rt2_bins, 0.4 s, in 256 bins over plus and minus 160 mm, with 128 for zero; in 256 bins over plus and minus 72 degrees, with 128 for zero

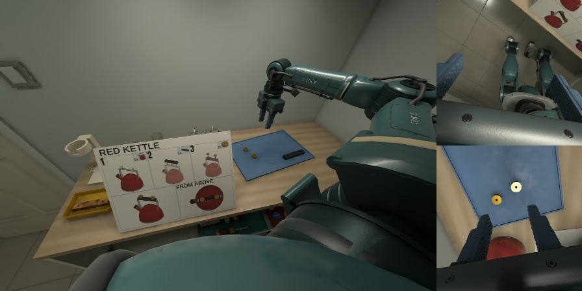R 419 -509 210, 1 0 -100, -95 31 -1, 46. L 357 215 499, 0 0 -100, 0 -100 0, 110. Base. Head -34 43. Camera 98 -47 565, 60 -41 -68, -57 -82 0

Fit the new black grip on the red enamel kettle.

0 85 72 87 128 128 131 148 128 128 128 128 128 128 0 128 128 128 128 128
